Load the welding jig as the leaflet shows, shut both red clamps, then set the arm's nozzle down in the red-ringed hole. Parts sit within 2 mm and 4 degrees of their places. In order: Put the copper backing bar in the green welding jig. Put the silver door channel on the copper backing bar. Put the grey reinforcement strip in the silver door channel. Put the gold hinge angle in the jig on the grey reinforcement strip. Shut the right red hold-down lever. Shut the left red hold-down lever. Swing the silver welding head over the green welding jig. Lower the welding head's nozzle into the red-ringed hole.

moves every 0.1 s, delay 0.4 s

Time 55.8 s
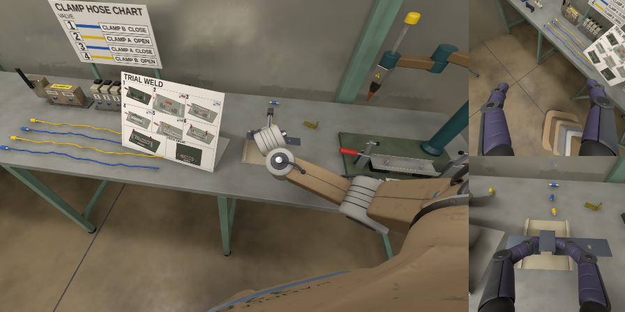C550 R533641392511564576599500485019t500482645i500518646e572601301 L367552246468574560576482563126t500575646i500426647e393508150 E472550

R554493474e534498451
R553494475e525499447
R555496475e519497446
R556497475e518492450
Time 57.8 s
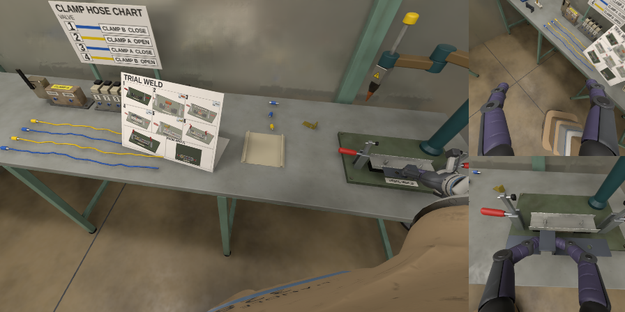C550 R641641351511564576599501485019t500482645i500518646e617583247 L366552247468573560576482563126t500575646i500426647e391508151 E472550

R504507531
R503504521
R501501511
R499499506
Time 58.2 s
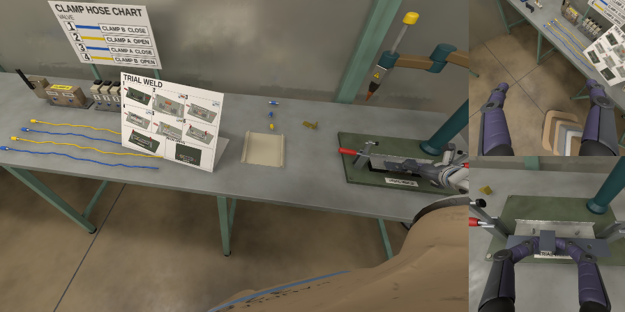C550 R648647362511564576599501485019t500482645i500518646e618585264 L366552247468573560576482563126t500575646i500426647e391508151 E472550

R499498502
hold
hold
hold
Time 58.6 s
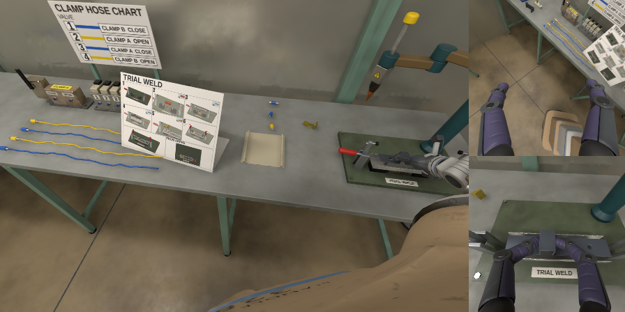C550 R650651374511564576599500485019t500482645i500518646e617585275 L366552246468573560576483563126t500575646i500426647e391508151 E472550

hold
R499498499
R498498499
hold
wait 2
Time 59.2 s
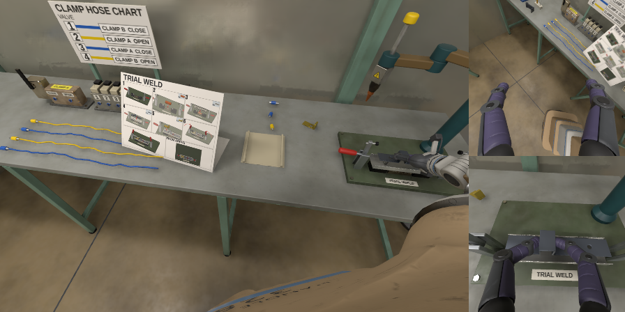C550 R650651375512564576599500485019t500482645i500518646e617585277 L366552246468573560576483563126t500575646i500426647e391508151 E472550

R499498499499500499500
R498499500498501498500
R497501500497502497500
R498503499
R499503499
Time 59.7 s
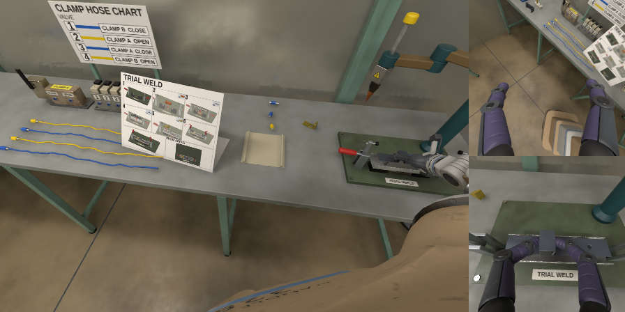C550 R650651375512564576599500485019t500482645i500518646e617585276 L366552246468573560576483563126t500575646i500426647e391508151 E472550

R500503499
R500503499
R500504499
R499504499
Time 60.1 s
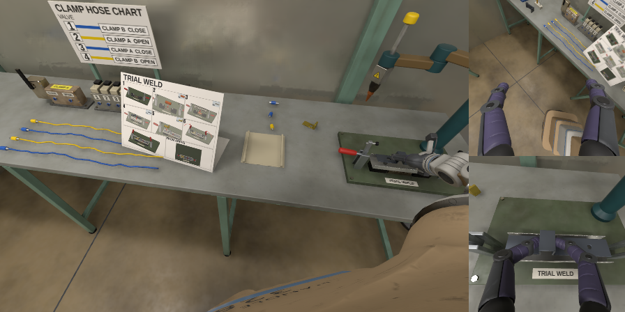C550 R649652375515567573598497483019t500482645i500518646e616586277 L366552246468573560576483563126t500575646i500426647e392508151 E472550

R499504499
R499504499
R499504499
R499503499
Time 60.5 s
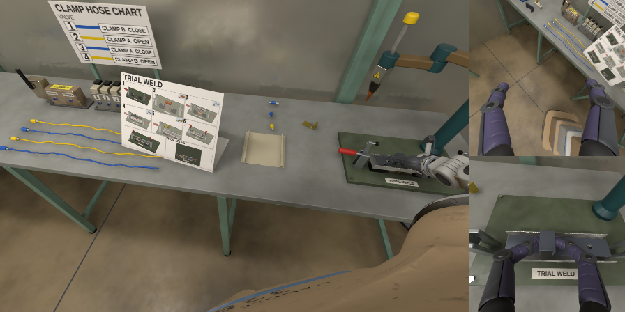C550 R650655375515566573598497483019t500482645i500518646e616586278 L366552246468573560576483563126t500575646i500426647e391508151 E472550

R499504499
R499503499
hold
hold
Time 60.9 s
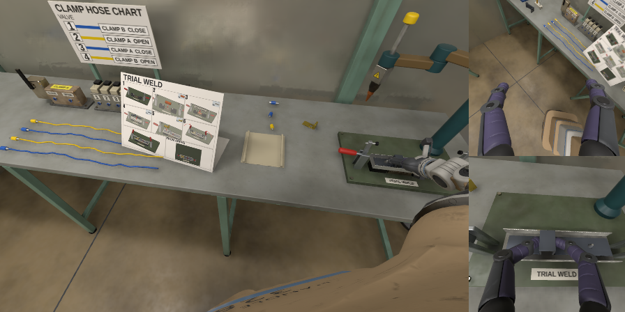C550 R649657375515566573598497483019t500482645i500518646e614587279 L366552246468573560576483563126t500575646i500426647e391508151 E472550

hold
R499500499t500510496i500482493
R499499499t500501500i500499500
Rt500498500i500502500
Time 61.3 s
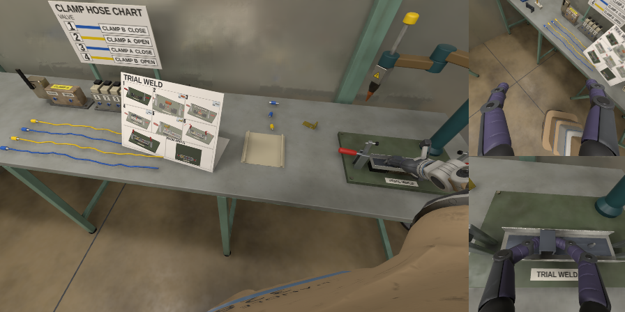C550 R650658375515566573598497483020t500482645i500519646e614587280 L366552246468573560576483563126t500575646i500426647e392508151 E472550

Rt500496500i500503500
hold
R500497499
R500487498
R499476495e512492483
R499471489501499500500e514491475
R498471481501499501500t500498500i500501500
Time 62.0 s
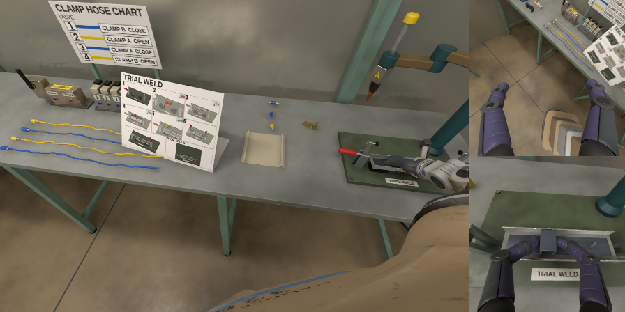C550 R649659375515566573598497483027t500479645i500522646e614587280 L366552246468573560576483563126t500575646i500426647e392508151 E472550

R495473468502499502500t500498501
R493474457502498502500t500492501i500507501
R491475452502496502500t500492501i500508501
R486477456501493502500e497493455
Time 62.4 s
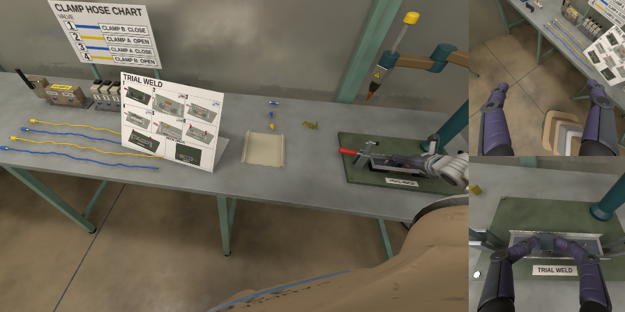C550 R649651373515566573599497483028t500478645i500523646e618585274 L366552246468573560576483563126t500575646i500426647e392508151 E472550

R474478467499488501500e493498467
R462479479498483501500e494500479
R454480492498482500500e494504493
R448482500498483500500e498503501
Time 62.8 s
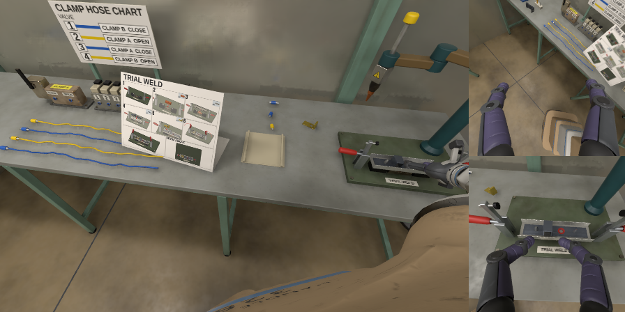C550 R646639356510565575599499487042t500470646i500529647e620582255 L366552247467573560576483563126t500575646i500426647e392508151 E472550

R446483507498484500500e503500508
R445484511497485501500
R447485514497485501500
R446486516498485500500
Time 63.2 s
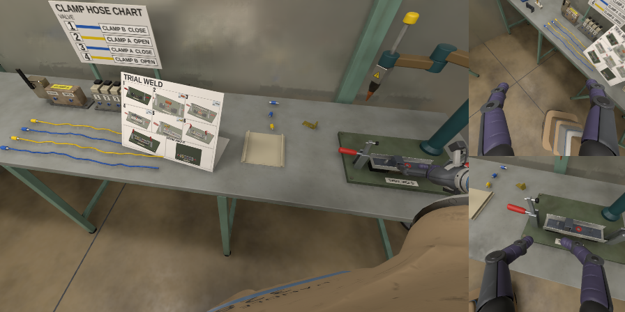C550 R630631349495567574600499508045t500469646i500531647e617582245 L366552247467573560576483563126t500575646i500426647e392508151 E472550

R447488518498485500500
R449488519498484500500
R452488519498483499500
R459490517498483499500
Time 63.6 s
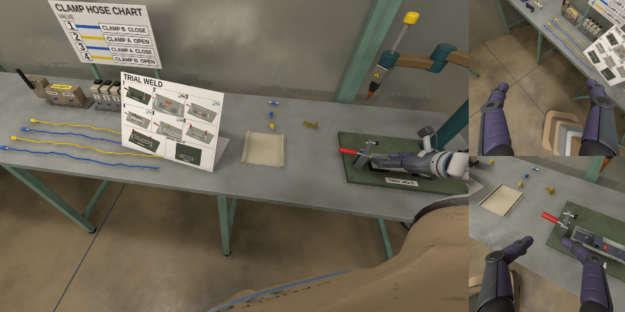C550 R607625353480570569596500529045t500469646i500531647e619581250 L366552247468573560576483563126t500575646i500426647e392508151 E472550

R471492513498485500500
R483495508498489500500
R493497502
R498498499
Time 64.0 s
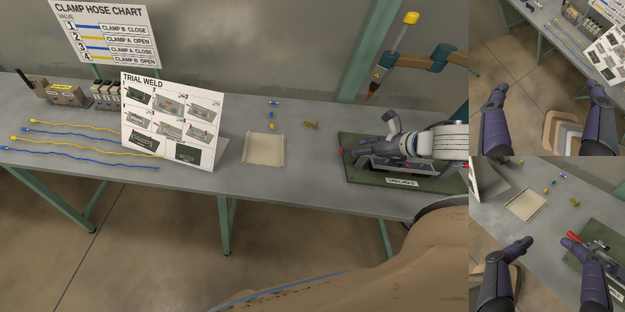C550 R589621359468571562589499546045t500469646i500531647e623579264 L366552246468573560576483563126t500575646i500426647e392508151 E472550

hold
hold
hold
hold
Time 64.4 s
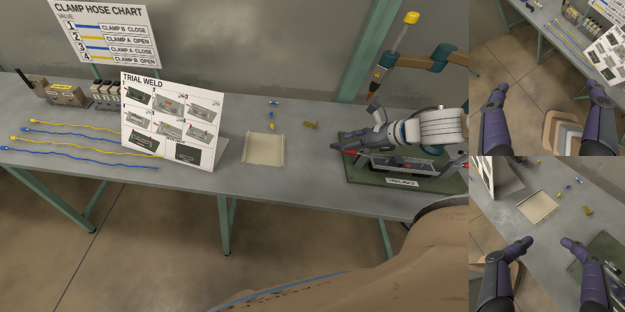C550 R580619363460573555580500559045t500469646i500531647e625575274 L366552246468573560576483563126t500575646i500426647e392508151 E472550

hold
R501499500
hold
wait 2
B501497502
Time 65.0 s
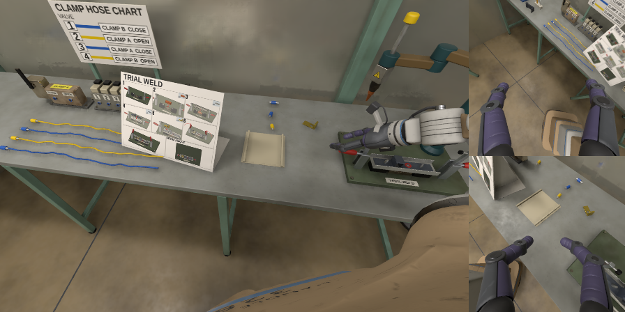C550 R580619363459573555580500559045t500469646i500531647e624575274 L366552246468573560576483563126t500575646i500426647e392508151 E472550

B502488508
B504476516
B506463525
B508452532
B509443538
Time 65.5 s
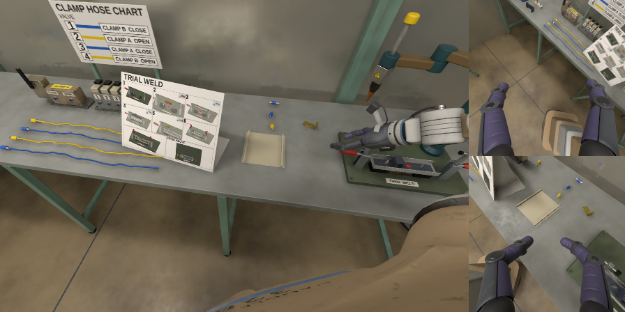C550 R580619363459573555580500559045t500469646i500531647e625575274 L366552247468573560576482563126t500575646i500426647e392508151 E472550

B510439541
B511436543
B511437542
B510441540
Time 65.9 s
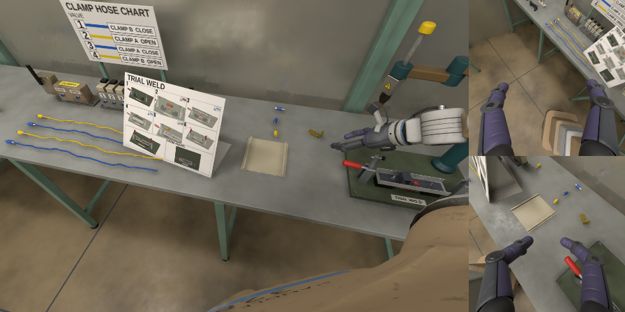C550 R581619364460573555580500559045t500469646i500531647e626575276 L367552247468573560576482563126t500575646i500426647e393507152 E472550

B509448535
B507456529
B505468521
B503481513
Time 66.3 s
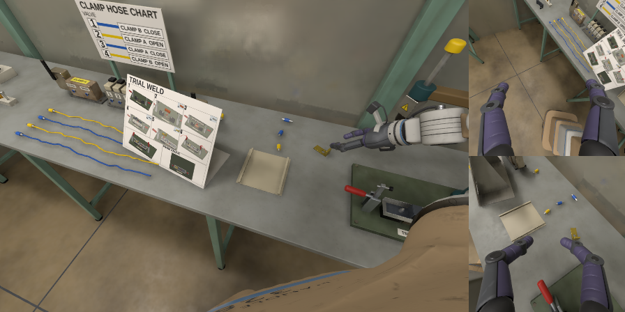C550 R580619363459573555580500559045t500469646i500531647e622575271 L366552246468573560576482563126t500575646i500426647e388508151 E472550

hold
hold
hold
hold
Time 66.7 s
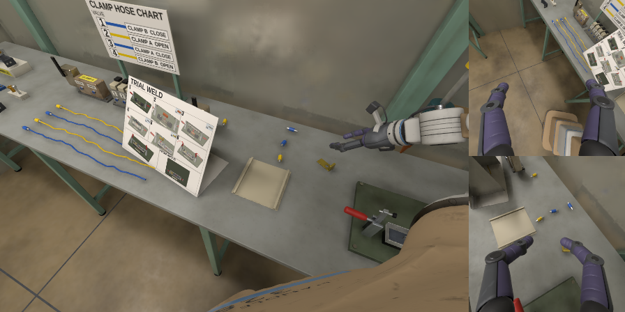C550 R579620363459573555580500560045t500469646i500531647e622575272 L366552246467573560576483563126t500575646i500426647e389508150 E472550

hold
hold
hold
hold
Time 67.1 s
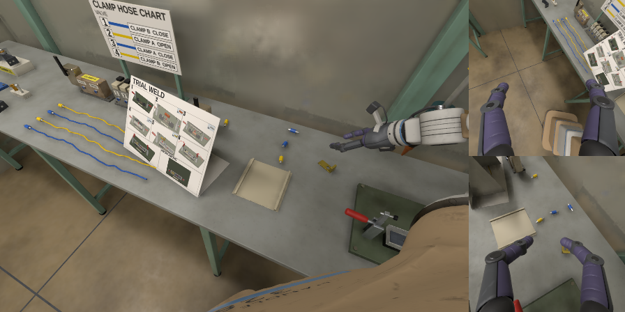C550 R580619363460573555580500559045t500469646i500531647e625575275 L366552246468573560576482563126t500575646i500426647e392508151 E472550

R506507500
R514516502
R523527505
R526534507
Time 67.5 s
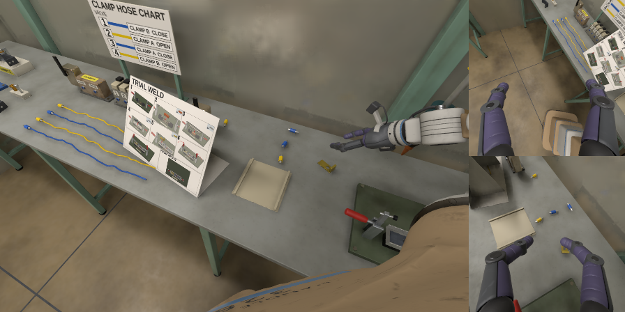C550 R580619363459573555580500559045t500469646i500531647e624575274 L366552246468573560576483563126t500575646i500426647e392508151 E472550

R528540508
R526541509
R523543509
R519542510
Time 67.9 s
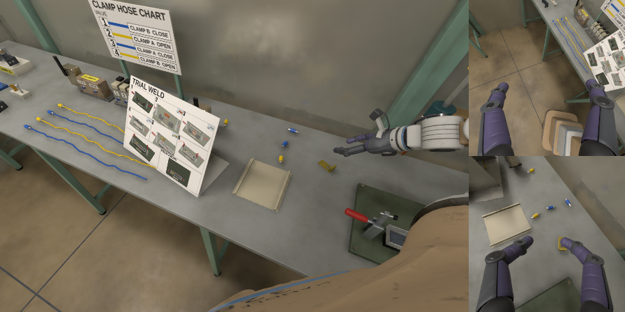C550 R585626364459573555580500560045t500469646i500531647e624576274 L366552246468573560576482563126t500575646i500426647e392508151 E472550

R513539509
R507531508
R503521506
R500513503
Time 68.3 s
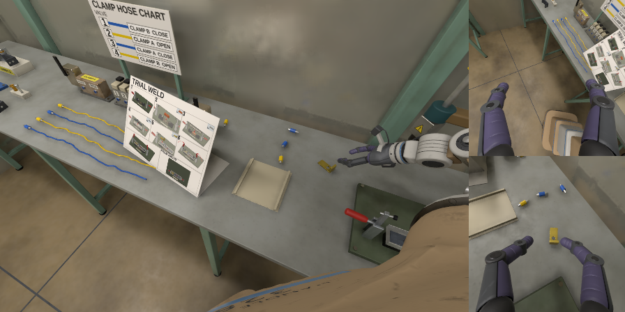C550 R596645369459573555580501560045t500469646i500531647e621579277 L366552246468573560576482563126t500575646i500426647e392508151 E472550

R499506501
R499503500
hold
hold
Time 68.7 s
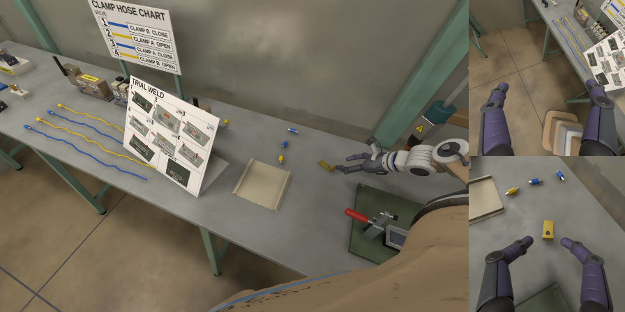C550 R599657372459573555580500560045t500469646i500531647e617582285 L366552246468573560576483563126t500575646i500426647e392508151 E472550

hold
R499506502
R498514506
R497517508
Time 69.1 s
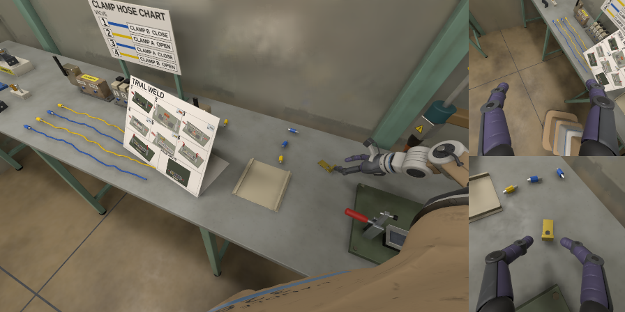C550 R599659372459573555580500560045t500469646i500531647e615583286 L366552246468573560576483563126t500575646i500426647e392508151 E472550

R496516508500501500500t500505500i500495500
R496515506t500506499i500491498
R496512504t500504500i500495500
R498506502t500512500i500488500
R499503501t500511500i500490500
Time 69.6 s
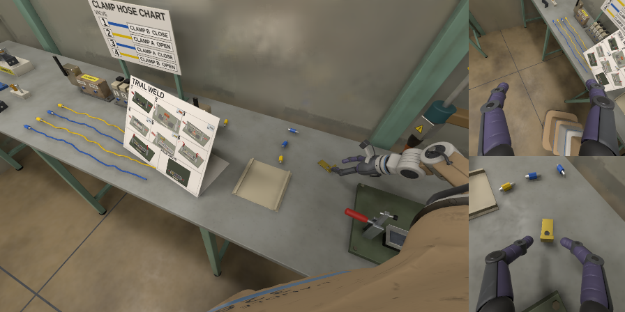C550 R598663374459573555580500560045t500469646i500531647e612585291 L366552246468573560576483563126t500575646i500426647e392508151 E472550

Rt500504499i500493498
Rt500509495i500484493
Rt500517492i500473487
Rt500520491i500471486
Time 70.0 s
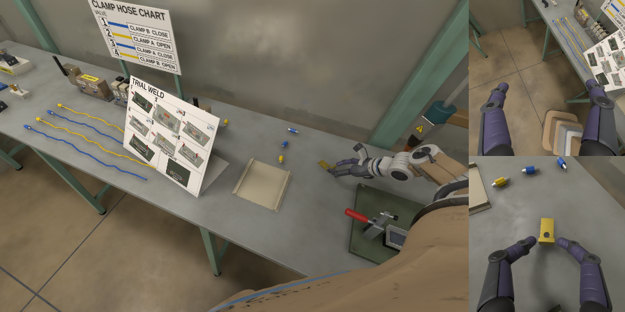C550 R597669377459573555581500559030t500476646i500523647e607586297 L366552246468573560576483563126t500575646i500426647e392508151 E472550

R500496499t500521491i500471486
R500485499
R500472499
R500459499
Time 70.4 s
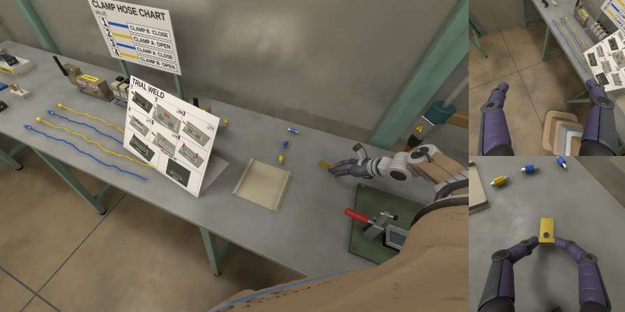C550 R597670377460573555581500559022t500480645i500519646e607586298 L366552246468573560576483563126t500575646i500426647e392508151 E472550

R499452498500499500500
R494447495501494500500e523480487
R486445491501488501500
R474447484501484502500
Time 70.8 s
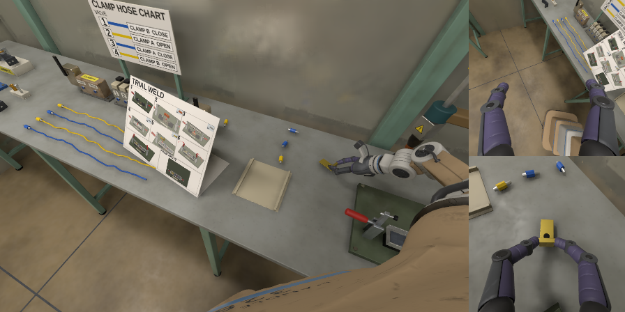C550 R597665377460573555581500559022t500480645i500519646e610585293 L366552246468573560576483563126t500575646i500426647e392508151 E472550

R463451477501481502500
R455458471501481502500
R452464469501482502500
R450468468500483502500
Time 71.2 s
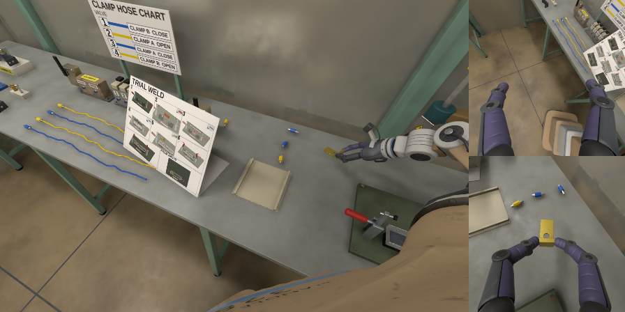C550 R595648376458573553578499563021t500480645i500519646e619578287 L366552246468573560576483563126t500575646i500426647e392508151 E472550

R449470467500484502500
R447472467500484502500
R445474466500484502500e503491508
R445476468500484502500e504483515
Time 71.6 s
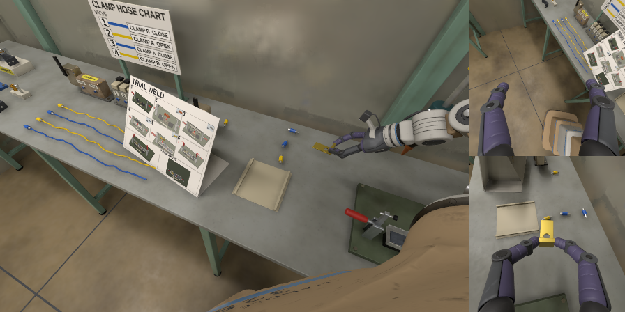C550 R577627365444572541558499581021t500480645i500519646e623574283 L366552246468573560576483563126t500575646i500426647e392508151 E472550

R443478468500483503500e501483521
R440480472500481503500e494484533
R439482474500479503500e488484541
R445482473500478503500e482488542
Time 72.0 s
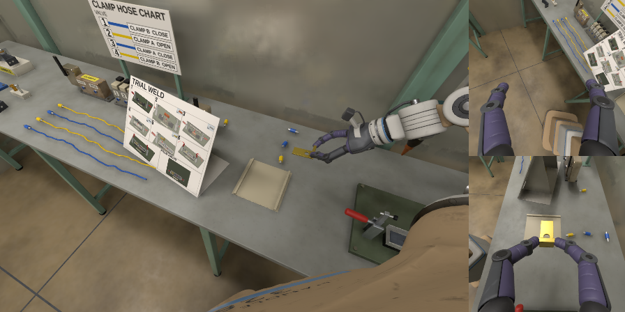C550 R556617352436571528540499592021t500480645i500519646e623573284 L366552246467573560576483563126t500575646i500426647e392508151 E472550

R455483471500479503500e477500534
R469485473500483502500e481505523
R483488478500489502500
R493493486
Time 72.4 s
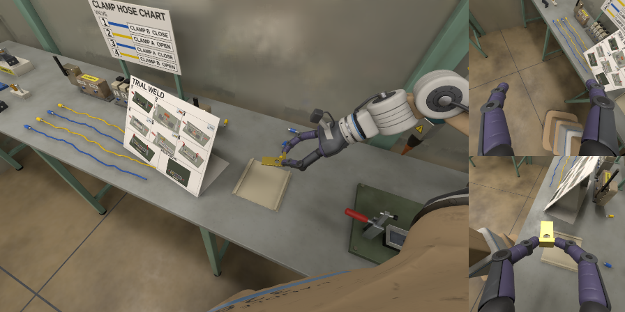C550 R531609339430570511515499599021t500480645i500519646e621565297 L366552246467573560576483563126t500575646i500426647e392508151 E472550

hold
hold
hold
hold
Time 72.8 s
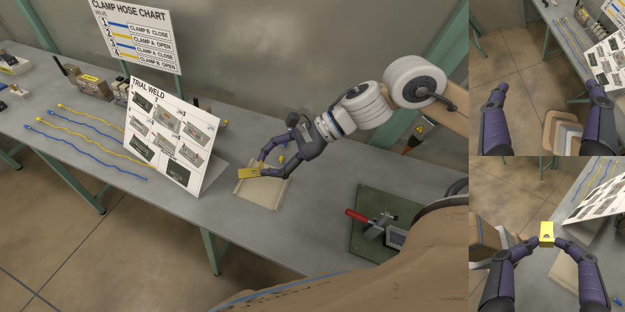C550 R518604328428569495492499600021t500480645i500519646e615566307 L367552246468573560576483563126t500575646i500426647e392508151 E472550

B500499499
B497496492
B493491479
B488485464
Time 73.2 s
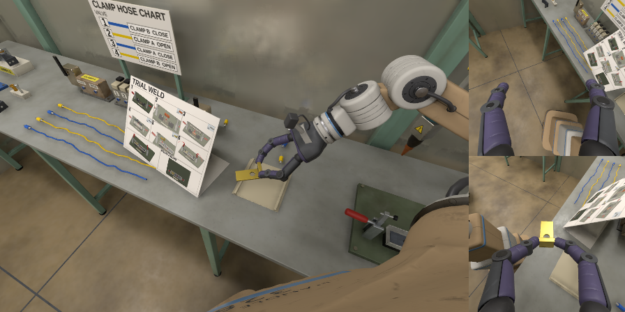C550 R517603327427568494491500600021t500480645i500519646e615566307 L366552246468573560576483563126t500575646i500426647e392508151 E472550

B482479451
B478475440
B475471430
B473470425
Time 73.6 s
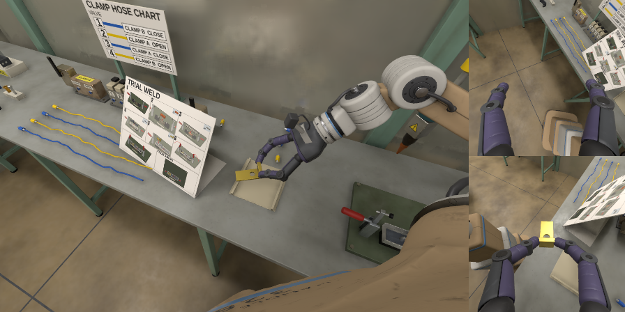C550 R518603327427568493491500600021t500480645i500519646e617566306 L367553246468574560576482563126t500575646i500426647e393508151 E472550

B472468422
B473469426
B475471431
B478475439
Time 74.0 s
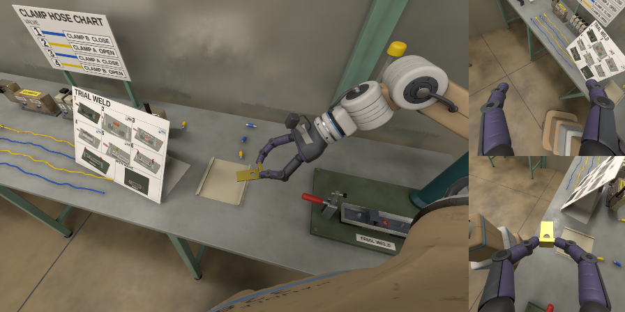C550 R518603327427568494491500600021t500480645i500519646e615566307 L367552246468573560576483563126t500575646i500426647e393508150 E472550

B482479449
B488486465
B493492480
hold
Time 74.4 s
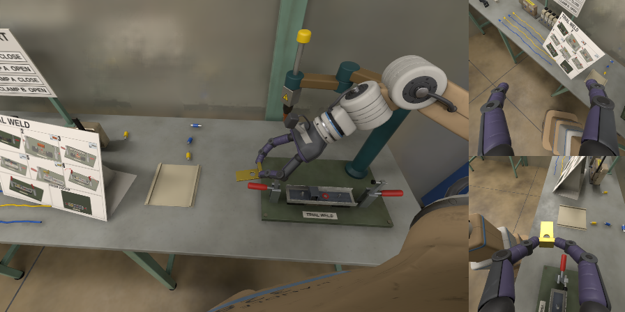C550 R517603327427568493491500600021t500480645i500519646e618566304 L366552246468574559576483563126t500575646i500426647e392508153 E472550

hold
hold
hold
hold
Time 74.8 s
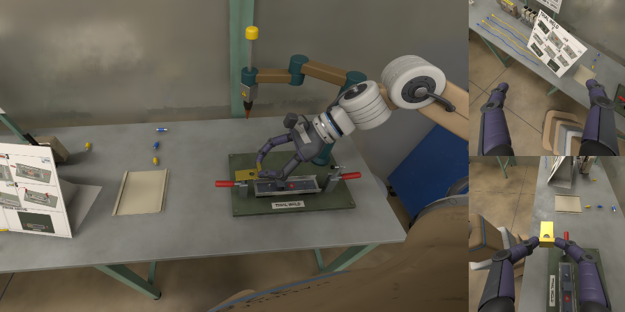C550 R517603327427568494491500600021t500480645i500519646e613566308 L366552246467573560576483563126t500575646i500426647e391508151 E472550

R505507504
R509517508
R517529500
R524537489500501500500
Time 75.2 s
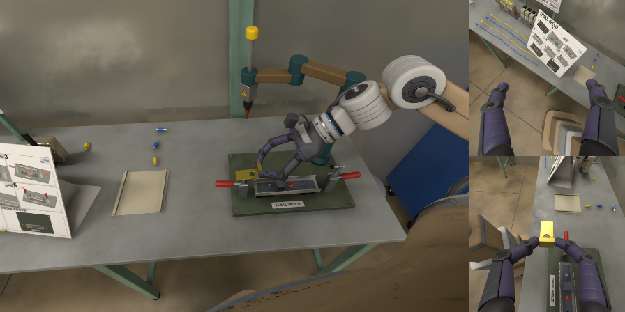C550 R517603327427568493491500600021t500480645i500519646e615566307 L367552246468574560576482563126t500575646i500426647e392508151 E472550

R529543484
R530546487
R527547496
R524547505
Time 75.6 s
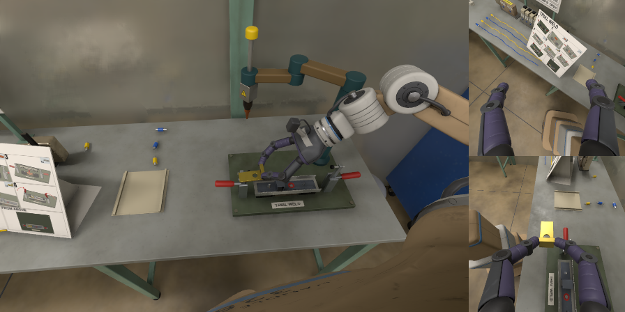C550 R521610329427568493491500600021t500480645i500519646e617567304 L366552246468573560576482563126t500575646i500426647e392508151 E472550

R517541514
R511532522
R504521530500501499500
R500514536
